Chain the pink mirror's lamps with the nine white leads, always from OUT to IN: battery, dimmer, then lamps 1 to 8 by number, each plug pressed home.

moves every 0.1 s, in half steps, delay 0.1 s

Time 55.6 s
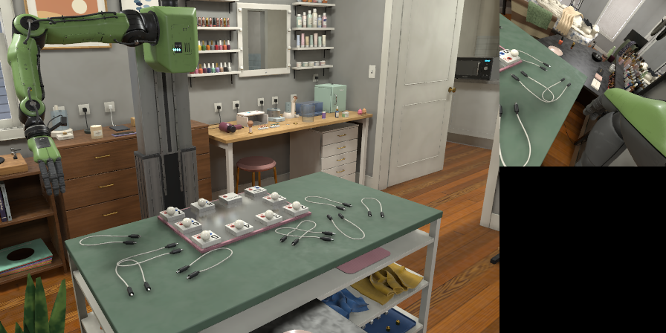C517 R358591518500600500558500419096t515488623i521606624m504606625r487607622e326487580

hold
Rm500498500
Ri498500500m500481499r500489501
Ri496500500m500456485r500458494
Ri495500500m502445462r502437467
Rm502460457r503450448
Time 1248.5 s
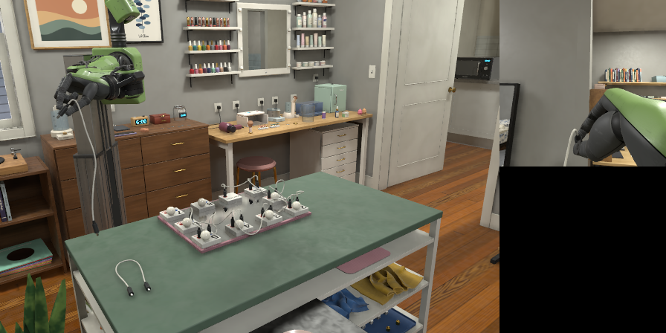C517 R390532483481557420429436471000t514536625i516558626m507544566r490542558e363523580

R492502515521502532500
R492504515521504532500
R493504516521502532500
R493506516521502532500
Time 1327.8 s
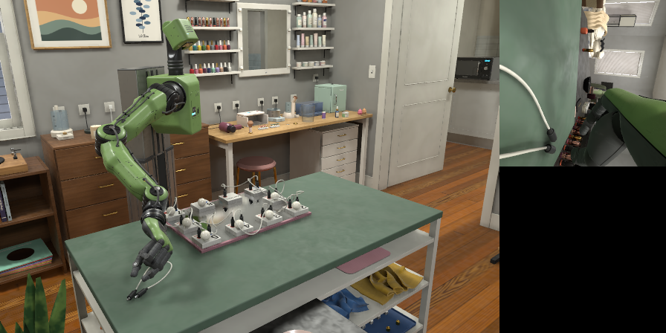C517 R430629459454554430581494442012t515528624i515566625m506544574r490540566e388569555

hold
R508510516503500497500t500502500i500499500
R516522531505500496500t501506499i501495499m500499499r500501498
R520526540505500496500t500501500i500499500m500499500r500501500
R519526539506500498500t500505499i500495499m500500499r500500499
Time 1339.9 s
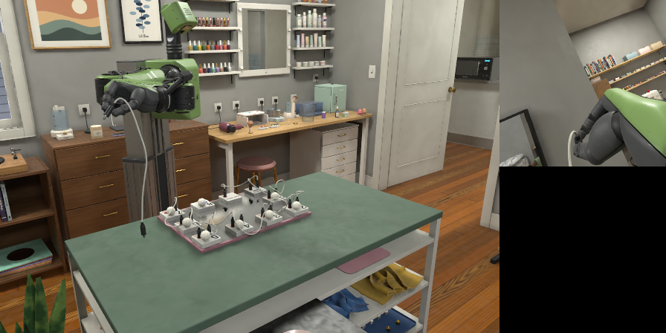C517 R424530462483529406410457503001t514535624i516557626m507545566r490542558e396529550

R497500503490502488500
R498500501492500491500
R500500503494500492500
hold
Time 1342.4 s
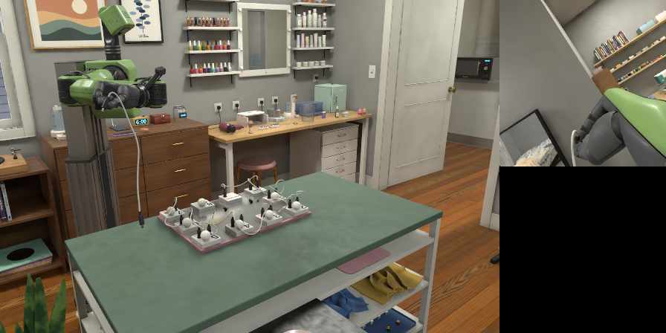C517 R412530487513522403408466480001t514535624i516557626m507545566r490542558e361530562

B465499519
R503500497 B476499512
B488500507
hold
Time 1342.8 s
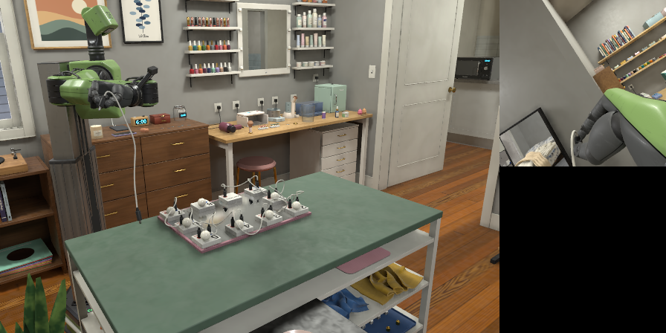C517 R408530491519522404410466474001t514535624i516557626m507545566r490542558e353530564

hold
hold
Rt503508498r500499501
hold
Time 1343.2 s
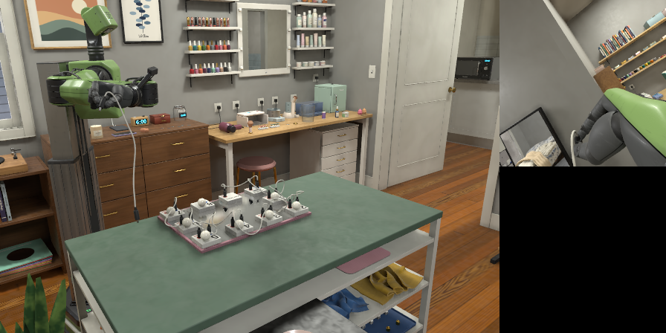C517 R409530491519523404410466474001t514535624i516557626m507545566r490542558e353530564

R498500501
hold
hold
hold
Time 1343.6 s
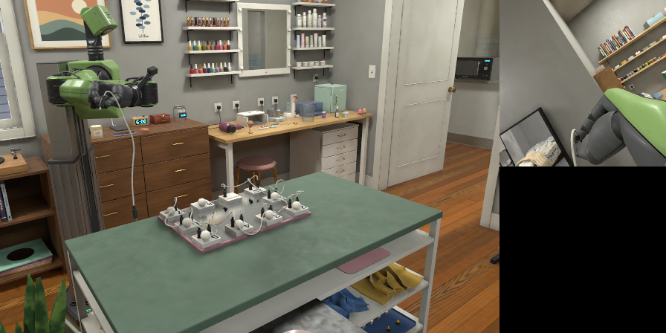C517 R409530491519522404410466474001t515535624i516557626m507545566r490541559e353530564

hold
hold
hold
hold
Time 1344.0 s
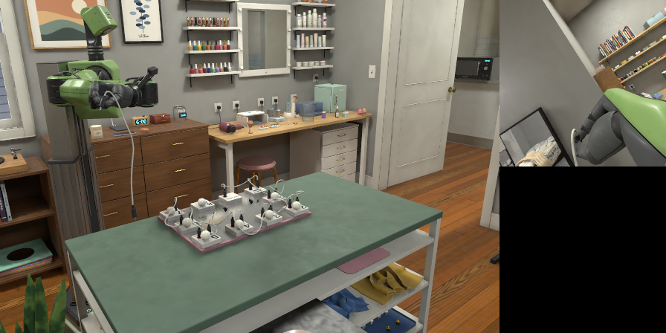C517 R409530491519522404410466474001t515535624i516557626m507545566r490541559e353530564

hold
Rt501507498
R500496500
hold
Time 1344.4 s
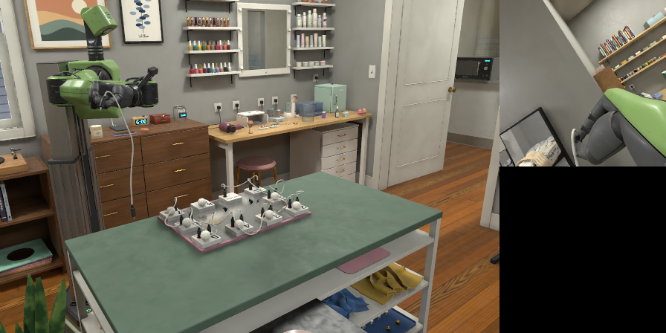C517 R409530491519523404410466474001t515535624i516557626m507545566r490541559e353530564

hold
hold
hold
hold
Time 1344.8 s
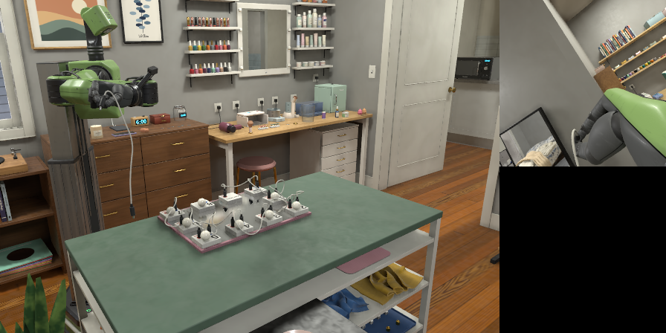C517 R409530491519523404410466474001t514535624i516557626m507545566r490541559e353530564

hold
hold
hold
Rt501506498i501490497
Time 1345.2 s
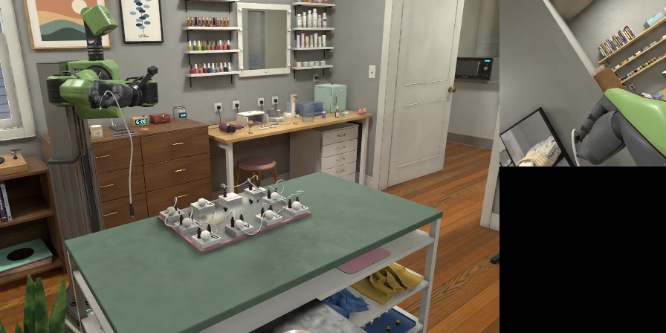C517 R409530491519523404410466474001t514535624i516557626m507545566r490541559e353530564

hold
hold
hold
hold
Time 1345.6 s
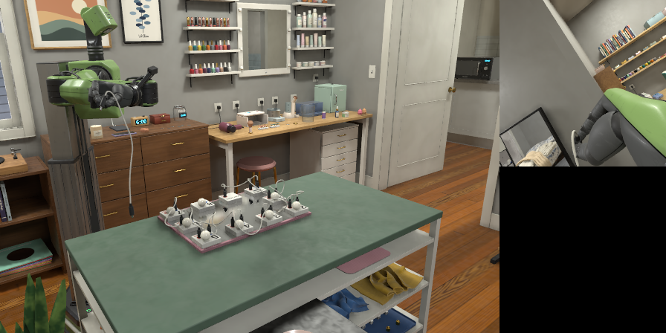C517 R409530491519523404410466474001t514534624i516556626m507545566r490541559e353530564

hold
hold
hold
hold
